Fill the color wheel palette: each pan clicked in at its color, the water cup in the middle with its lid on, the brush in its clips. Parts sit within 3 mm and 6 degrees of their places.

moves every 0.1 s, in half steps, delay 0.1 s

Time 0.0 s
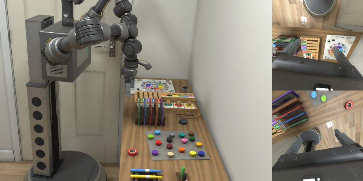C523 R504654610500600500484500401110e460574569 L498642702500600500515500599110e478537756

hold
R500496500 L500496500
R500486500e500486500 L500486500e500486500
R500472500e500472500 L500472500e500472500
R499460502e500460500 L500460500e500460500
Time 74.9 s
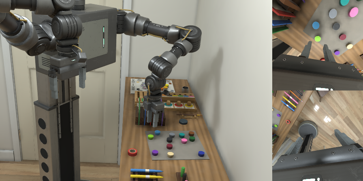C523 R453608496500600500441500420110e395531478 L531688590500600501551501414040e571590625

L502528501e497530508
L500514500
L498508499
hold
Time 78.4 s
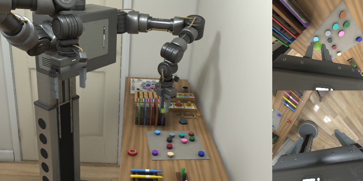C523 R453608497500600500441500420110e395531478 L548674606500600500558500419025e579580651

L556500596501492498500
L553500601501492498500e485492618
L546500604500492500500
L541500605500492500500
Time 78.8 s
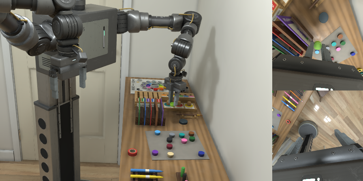C523 R453608497500600500441500420110e395531477 L562674629500600500564500423025e577578684

L530502611500492500500
L523500611500492500500
L511500611500490500500
L503498613501490498500
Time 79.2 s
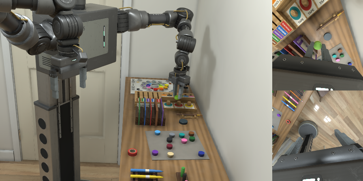C523 R453608497500600500441500420110e395531477 L568674649500600499568500426025e570579704

L498498614503492499500
L494500612502492501500
L488500610500492500500
L480500612501492498500e400518589
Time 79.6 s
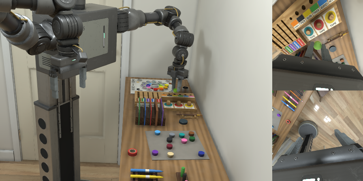C523 R453608497500600500441500420110e395531477 L568674673500600500572500431025e555581726

L469500610500492500500e394522580
L461502608500492500500e392512572
L462500603500492500500e401490556
L464500607503492499500e408468546
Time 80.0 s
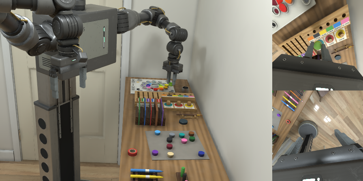C523 R453608497500600500441500420110e395531478 L562674696500600499576500435025e533585744

Re501496498 L475498609503492499500e414462536
L484498613500490500500
L496502613500490500500
L503506613501492498500
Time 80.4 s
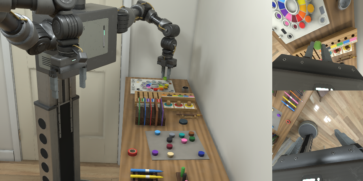C523 R453608497500600500441500420110e395531477 L557674719500600500580500440025e514578753

L508510613501492498500
L511516611500492500500e480500506
L514522610502492501500e496510502
L517528605503492499500
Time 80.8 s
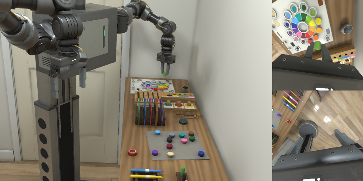C523 R453608497500600500441500420110e395531478 L558676743500600499584500445025e507577755

L515544597503492499500
L515558582500492500500
L511566551500494500500
L506564520501496498500
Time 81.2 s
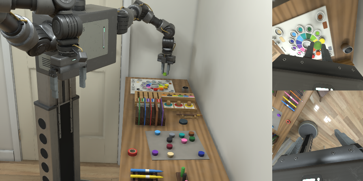C523 R453608497500600500441500420110e394531478 L562685763499600499587500450025e512580753

L501548503
L499530497
L499516497
L500510500
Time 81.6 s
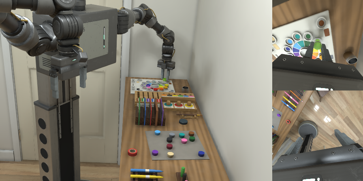C523 R453608497500600500441500420110e394531478 L562696766500600500588500452025e518585751

L500504500
hold
hold
hold
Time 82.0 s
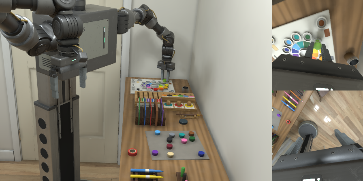C523 R453608497500600500441500420110e394531478 L562697766500600500588500452025e518585751

L498508499
L498516499
L500520500
L500518500e507512497
L501518498e507514497
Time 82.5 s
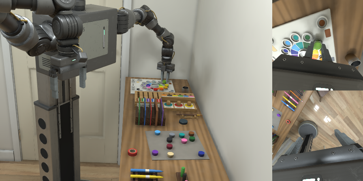C523 R453608497500600500441500420110e394531478 L562699766500600500588500452025e519586751

L502518501e510512495
L503520502503500499500e533492488
L500526500502500501500e550480480
L498530499499500502500e546484479
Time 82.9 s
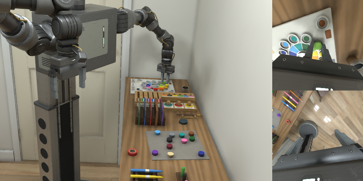C523 R452608496500600500441500420110e395531478 L562702766501600500588500452026e522587749

Le527496486
L498514499
L500502500
L500498500
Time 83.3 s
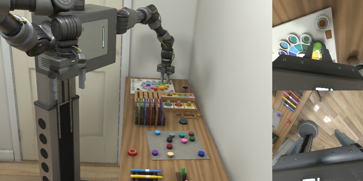C523 R453608496500600500441500420110e395531478 L562703766500600500588500452026e526584748

hold
hold
L500496500
hold
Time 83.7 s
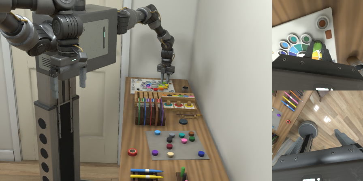C523 R453608497500600500441500420110e394531478 L562703766500600500588500452026e526584748

hold
hold
hold
hold
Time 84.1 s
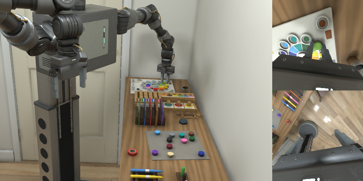C523 R453608497500600500441500420110e395531478 L562703766500600500588500452026e526583748

L498498499
L498500499500500500514
hold
hold
L500500500
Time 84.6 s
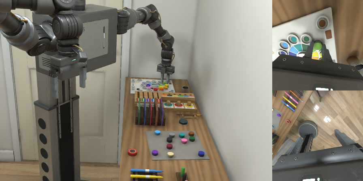C523 R453608497500600500441500420110e395531478 L562703766500600500588500452033e526583748

L500498500
L500488500
L499472497
L500446493
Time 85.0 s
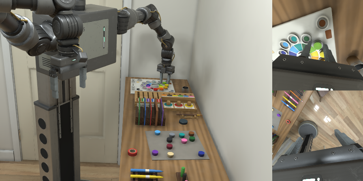C523 R453608497500600500441500420110e395531478 L562702765500600500588500452040e526583748

L502426482
L506432449
L511456415
L515480396
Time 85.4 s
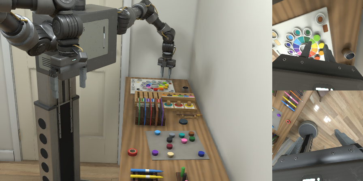C523 R453608497500600500441500420110e395531478 L563689761500600500588500452040e518576751

L515494392e512508496
L515500389e520516494
L515502389
L514500391
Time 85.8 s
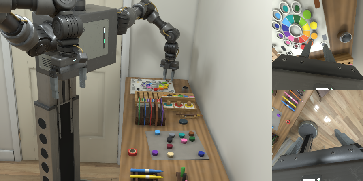C523 R453608497500600500441500420110e395531478 L565686738500600500588500452040e520577750

L512500390
L513500388
L515502389
L514500391
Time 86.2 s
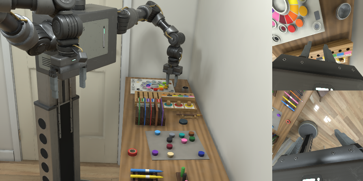C523 R453608497500600500441500420110e395531478 L568686715500600500588500452040e530579746

L514500391
L514500391
L514500391
L514500391
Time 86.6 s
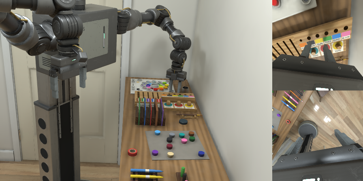C523 R453608497500600500441500420110e395531478 L570686692500600500588500452040e545584736

L513500388
L514500391
L515500389e569510411
L514500391e564510405
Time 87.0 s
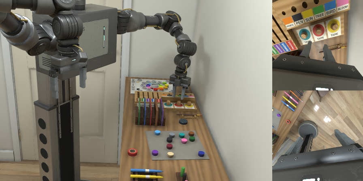C523 R453608497500600500441500420110e395531478 L573687669500600500588500452040e559589721

L515498392e556512403
L511500391e548514403
L514500391
L513500392
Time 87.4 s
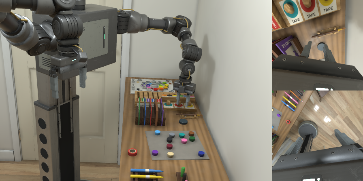C523 R453608497500600500441500420110e395531478 L576687646500600500588500452040e571591700

L514498391
L514500391
L514500391
L513500392
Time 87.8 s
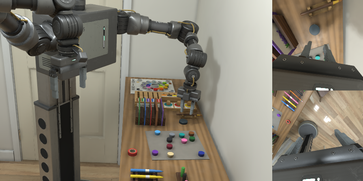C523 R453608497500600500441500420110e395531478 L578687623500600500588500452040e578593678

L514500394e505498393
L513504395
L512512401
L508530427
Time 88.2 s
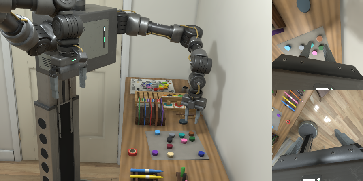C523 R453608497500600500441500420110e395531478 L581687600500600500588500452040e578594656

L505542458
L502538485
L501526498
L501514503
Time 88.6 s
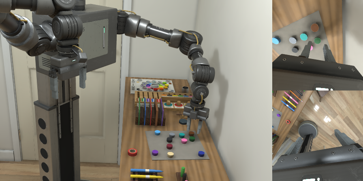C523 R453608496500600500441500420110e395531478 L582694589499600500588501452040e576599644

L502508501
hold
hold
hold
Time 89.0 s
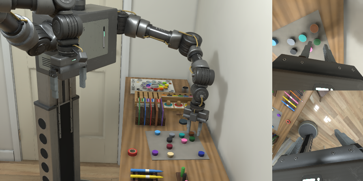C523 R453608497500600500441500420110e395531478 L582696590500600500588500452040e576600643

hold
hold
hold
L496512502
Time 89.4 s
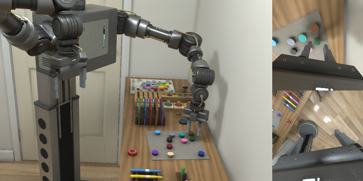C523 R453608497500600500441500420110e395531478 L582696590500600500588500452040e576600643

L495524504
L497532505
L499528502
L499520502
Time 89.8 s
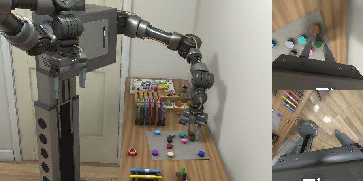C523 R453608497500600500441500420110e395531478 L582701590500600500588500452040e575603643

L500512500
hold
hold
hold
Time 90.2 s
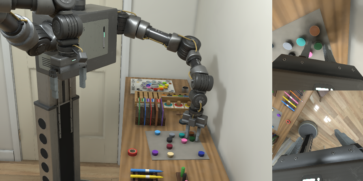C523 R453608497500600500441500420110e395531478 L581703590500600500588500452040e574605643

L500500500500500500460
hold
hold
hold
hold
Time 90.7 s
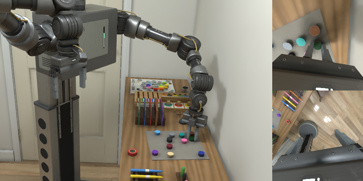C523 R453608497500600500441500420110e395531478 L581703590500600500588500452025e574605643

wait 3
L500484500
L501466503
L498438511500498500500
L496422526500496500500
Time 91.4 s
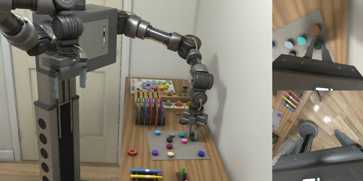C523 R453608497500600500441500420110e395531478 L582700590500600500588500452025e575603644

L491430556500494500500
L486454590502492501500e514456587
L484474610502492501500e510456598
L481486613499492502500e501472609
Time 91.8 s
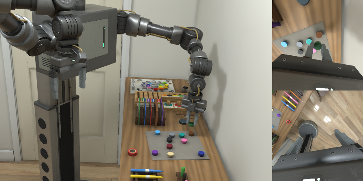C523 R453608497500600500441500420110e395531478 L580687601500600500590500456025e579594657

L480494615499490502500e491490612
L480496615502490501500e484494613
L480498615502492501500e477492608
L481498613500492500500
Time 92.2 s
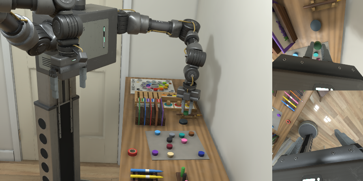C523 R453608497500600500441500420110e395531478 L576685625500600500592500462025e577590680

L481500613500490500500
L480500615500490500500
L483500614502492501500
L482500612502492501500
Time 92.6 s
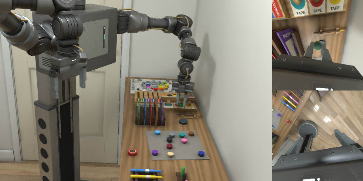C523 R453608497500600500441500420110e395531478 L573684649500600500595500468025e570589704

L481500613500492500500
L480500615500490500500
L480498615500490500500
L481500613500490500500
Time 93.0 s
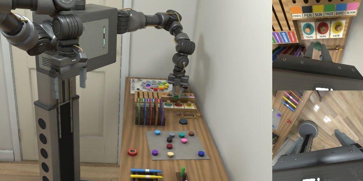C523 R453608497500600500441500420110e395531478 L569684673500600500596500474025e556586725

L482500616500492500500
L483500614500492500500
L481500613502492501500
L481500613503492499500e421484547
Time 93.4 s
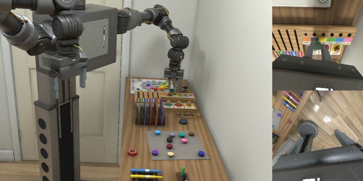C523 R453608497500600500441500420110e395531478 L566684697500600499598500480025e539582741

L481498613501490498500e420486542
L481498613500490500500e423486537
L482498612500492500500
L481502613500492500500
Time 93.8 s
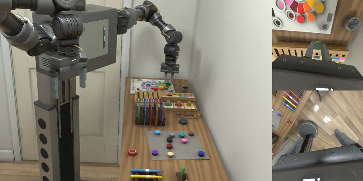C523 R453608497500600500441500420110e395531478 L562684721500600500599500486025e522579750

L481500613501490498500
L483500614501490498500
L481500613500492500500e469494509
L481500613502492501500e477500507
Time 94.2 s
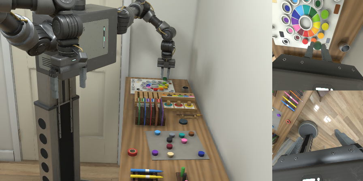C523 R453608497500600500441500420110e395531478 L559684745500600500600500493025e512575753

L482508612502490501500
L484520601500492500500
L491538572501494498500
L496550537
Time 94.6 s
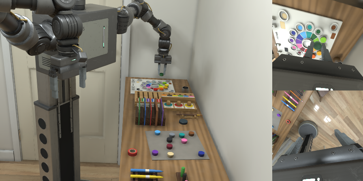C523 R453608497500600500441500420110e395531478 L555686768500600499600500499025e510576754

L499546513502498501500
L499532502
L500518500
L498508499
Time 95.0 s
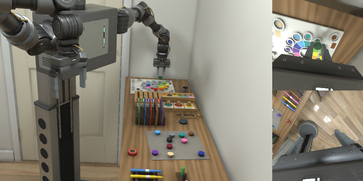C523 R453608497500600500441500420110e395531478 L555695773500600500600500501025e515582752

hold
hold
L500500500
hold
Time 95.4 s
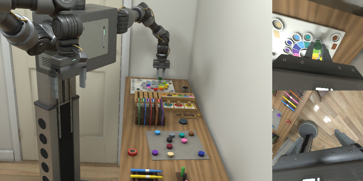C523 R453608497500600500441500420110e395531478 L555697773500600500600500501025e515582752

hold
L500508500
L502516501
L503520499
L503520499
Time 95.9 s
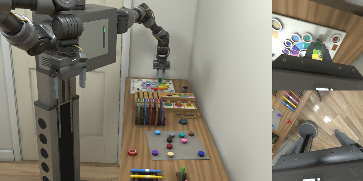C523 R453608497500600500441500420110e395531478 L555699773500600500600500501025e516583752

L500518500
L501516503501500498500e499520502
L506516509502500497500e475546506
L502524504501500498500e456576506
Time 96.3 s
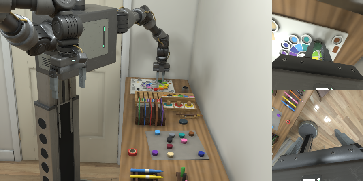C523 R453608496500600500441500420110e395531478 L555702773500600500600500501025e517586751

L500528500e463572503
L500530500500500500500e478548498
L500520500
L500504500
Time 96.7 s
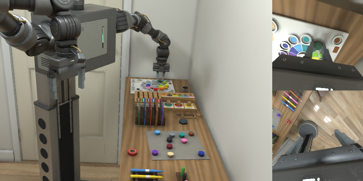C523 R452608496500600500441500420110e395531478 L555703773500600501600500501026e511597752

L500500500
hold
hold
hold
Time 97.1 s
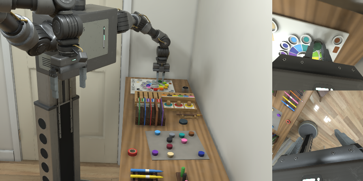C523 R453608497500600500441500420110e395531478 L555703773500600501600500501025e509596753

L500498500
L500496500
hold
hold
